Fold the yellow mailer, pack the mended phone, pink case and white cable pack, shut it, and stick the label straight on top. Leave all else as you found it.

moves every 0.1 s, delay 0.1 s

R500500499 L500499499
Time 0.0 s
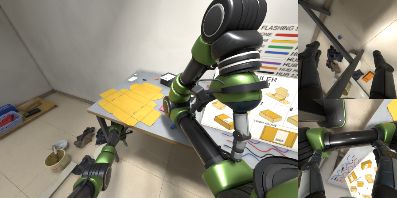C537 R540558297500600500478500598126t500425646i512574647m488574647e529581345 L446710390501588548523546414126t500575645i512426647m488426647e441639293 E487537

L497499485500497498500
L493497463500492496500
L490496443501488493500
L488495433502486492500
L488493434502485492500
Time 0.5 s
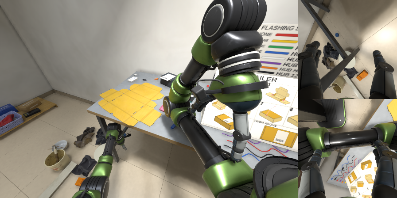C537 R540558297500600500478500598126t500425646i512574647m488574647e529581345 L443709378501588548533545417126t500575645i512426647m488426647e440648282 E487537

R500499499 L488492439502484491500
L489491450501482490500
L491492462501481489500
L492492471500480488500
L494492475499480488500
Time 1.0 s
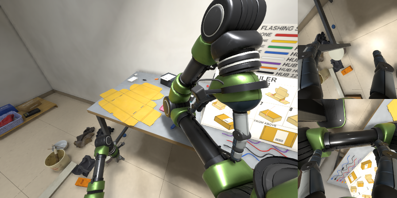C537 R540558297500600500478500598126t500425646i512574647m488574647e529581345 L439706356501586551559541430126t500575645i512426647m488426647e438661256 E487537

L493492477499480487500
L493491477499480488500
L493491477499480488500
L493490477499480488500
L493490478499480488500
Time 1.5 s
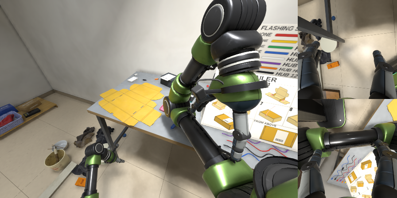C537 R540558297500600500478500598126t500425646i512574647m488574647e529581345 L436702345502587549585525453126t500575645i512426647m488426647e438664243 E487537

L493490478500480488500
L493490478500479488500
L493490478500479488500
L493489478500479488500
L493490477500480488500
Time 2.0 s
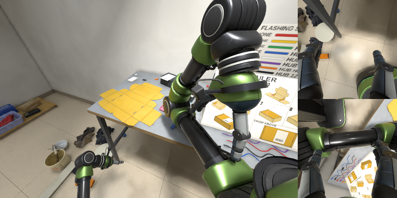C537 R540558297500600500478500598126t500425646i512574647m488574647e529581345 L433698337502587549597510479126t500575645i512426647m488426647e440665234 E487537

L494492482500484491500
L497495489500490495500
hold
hold
hold
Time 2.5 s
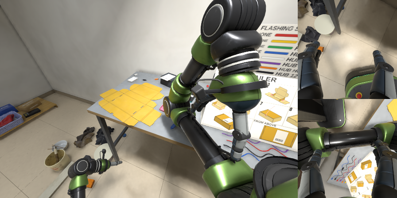C537 R540558297500600500478500598126t500425646i512574647m488574647e529582345 L431696331502587550600500497126t500575645i512426647m488426647e443665225 E487537

hold
R500498499 L500498499
R500495499e499496500 L500495499e500495500
R500490499e500492500 L500490500e500490500
R500486498e500487500 L500486500e500485500
R500483498e500484500 L500482500e500482500
R500479499e500480500 L500479499e500479500
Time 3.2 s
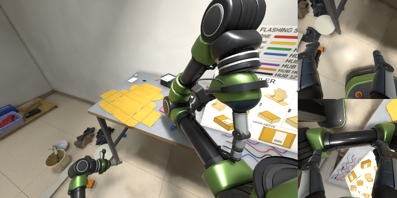C537 R540558297500600500478500598126t500425646i512574647m488574647e529581345 L431696331502587550600500497126t500575645i512426647m488426647e443665225 E487537

R500475499e500476500 L500475499e500476501
R500471499e500472500 L500471499e500474501
R501468499e500469500 L500467500e499473502
R501467499e500469500 L500467500e499473502
R501470499e500472500 L500470500e500473501
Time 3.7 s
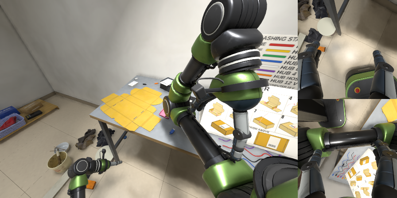C537 R540557297500600500478500598126t500425646i512574647m488574647e529581345 L431695331502587550600500497126t500575645i512426647m488426647e443665225 E487537

R500472499e500473500 L500472499e500473500
R500473499e500475500 L500473499e500473500
R500473499e500474500 L500473499e500473500
R500473499e500474500 L500472500e500473501
R500473499e500474500 L500472500e500473501
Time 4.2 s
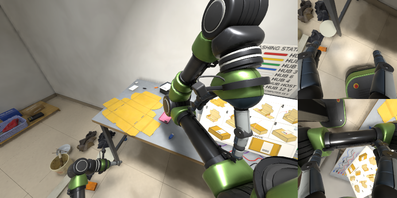C537 R540556297500600500478500598126t500425646i512574647m488574647e529580345 L431694331502587550600500497126t500575645i512426647m488426647e443665226 E487537

R500472499e500473500 L500471500e500473501
R500473498e500474500 L500473499e500473500
R500472498e500474500 L500472499e500473500
R501474498e500475500 L500473499e500473500
R501472499e500474500 L500472500e500473501
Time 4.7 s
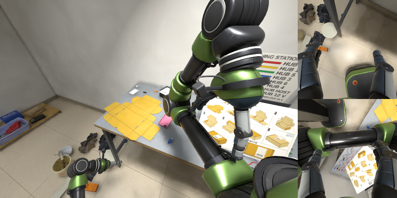C537 R540556297500600500478500598126t500425646i512574647m488574647e529578345 L431694331502587550600500497126t500575645i512426647m488426647e443664226 E487537

R501473499e500475500 L500473500e500473501
R500472499e500473500 L500472500e500473501
R500473499e500474500 L500472499e500473500
R500473499e500475500 L500473499e500473500
R500472499e500474500 L500472499e500473500
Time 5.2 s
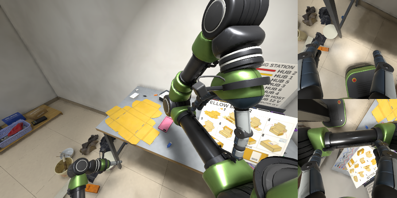C537 R540556297500600500478500598126t500425646i512574647m488574647e529580345 L431694331502587550600500497126t500575645i512426647m488426647e443665226 E487537

R500473499e500474500 L500473499e500473500
R500472499e500473500 L501472499e500473501
R500473498e500475500 L501473499e500473500
R501473498e500474500 L500472499e500473501
R501474498e500475500 L500473500e500473501
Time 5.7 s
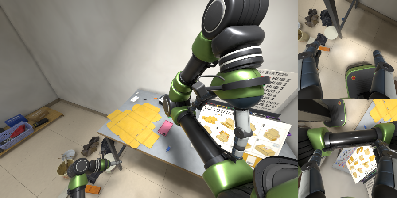C537 R540556297500600500478500598126t500425646i512574647m488574647e529578345 L431694331502587550600500497126t500575645i512426647m488426647e443664225 E487537

R501473499e500475500 L500473500e500473501
R500473499e500474500 L500473500e500473501
R500473499e500474500 L500472499e500473500
R500472499e500473500 L500471499e500473501
R500472499e500474500 L500472499e500473500
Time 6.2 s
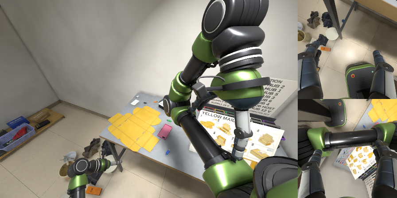C537 R540556297500600500478500598126t500425646i512574647m488574647e529580345 L431694331502587550600500497126t500575645i512426647m488426647e443665226 E487537

R500472499e500473500 L500472499e500473501
R500473498e500474500 L500473499e500473500
R500472498e500474500 L500472499e500473501
R501472498e500474500 L500472499e500473501
R501473499e500475500 L500473499e500473501
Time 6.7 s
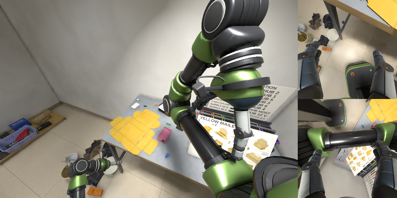C537 R540556297500600500478500598126t500425646i512574647m488574647e529580345 L431694331502587550600500497126t500575645i512426647m488426647e443665225 E487537

R501474499e500475500 L501473499e500473500
R500475499e500477500 L501474499e500473500
R500477498e500478499 L501476499e500473500
R500480498e500482499 L500480499e500475500
R500484498e500486499 L500484499e500480500
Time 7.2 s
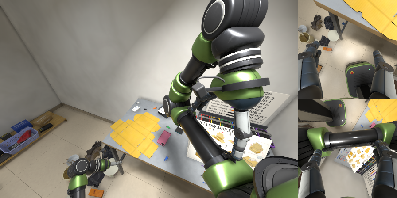C537 R540557297500600500478500598126t500425646i512574647m488574647e529580345 L431695331502587550600500497126t500575645i512426647m488426647e443665225 E487537

R500488499 L500489499e500487500
R500492499 L500493499e500493501
hold
hold
hold
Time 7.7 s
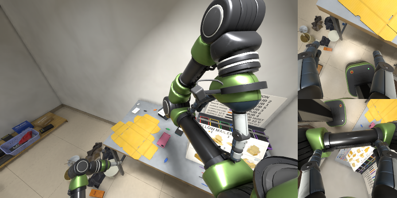C537 R540558297500600500478500598126t500425646i512574647m488574647e529582345 L431696331502587550600500497126t500575645i512426647m488426647e443665225 E487537

hold
Lt500504498i500496498m500496498
Lt500513493i500487493m500487493
Lt500522486i500478487m500478487
Lt500523483i500476484m500476484
Lt500517487i500482487m500482487
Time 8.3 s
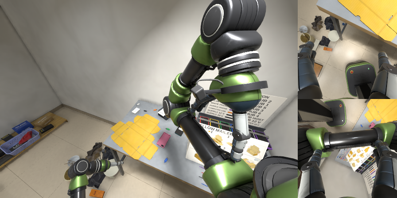C537 R540558297500600500478500598126t500425646i512574647m488574647e529581345 L431696331502587550600500497126t500590637i512411639m488411639e443665225 E487537

hold
hold
hold
hold
R501496499e501497500 L500495499e500496501
R501489499e501490500 L500488499e500489501
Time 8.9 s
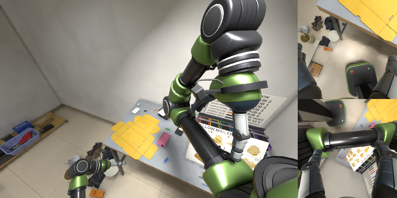C537 R540558297500600500478500598126t500425646i512574647m488574647e529581345 L431696331502587550600500497126t500603627i512398629m488398629e443665225 E487537

R501479499e500481500 L500478500e500481501
R500471498e500472500 L500471499e499476502
R500468498e499469500 L501468499e499474502
R500469498e500470500 L501469499e499474502
R500473498e500474500 L500472500e500474501
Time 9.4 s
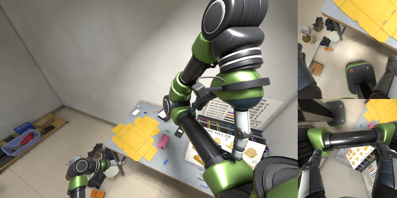C537 R540556297500600500478500598126t500425646i512574647m488574647e529581345 L431695331502587550600500497126t500603627i512398629m488398629e443666225 E487537

R500474499e500475500 L500473500e500474501
R501474499e500475500 L500473499e500474501
R501475499e500477500 L500475499e500474500
R501480498e500482499 L500480499e500474499
hold
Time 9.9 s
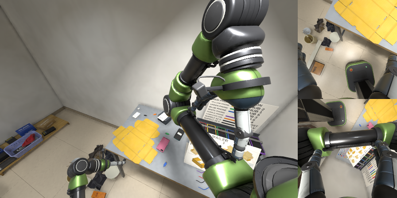C537 R540556297500600500478500598126t500425646i512574647m488574647e529581345 L431694331502587550600500497126t500603627i512398629m488398629e443666225 E487537

hold
hold
hold
R500499499
hold
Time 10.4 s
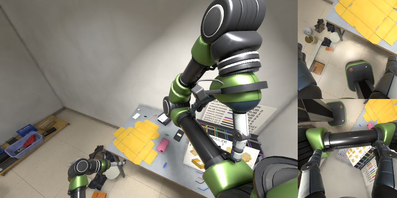C537 R540558297500600500478500598126t500425646i512574647m488574647e529582345 L431696331502587550600500497126t500603627i512398629m488398629e443665225 E487537

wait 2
R501499498499501499500
R502500498497501498500
R502500498495502497500
R503501498493503496500
R504501498490505495500
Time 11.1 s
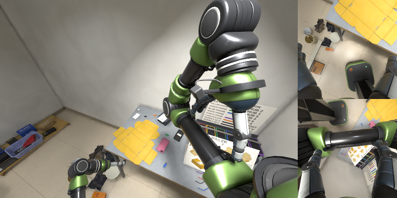C537 R540558297502600497480504598126t500425646i512574647m488574647e529583345 L431696331502587550600500497126t500603627i512398629m488398629e443665225 E487537

R505501498487506493500
R506500498485506491500
R507499498483507489500
R508498498481507488500
R508498499478507486500
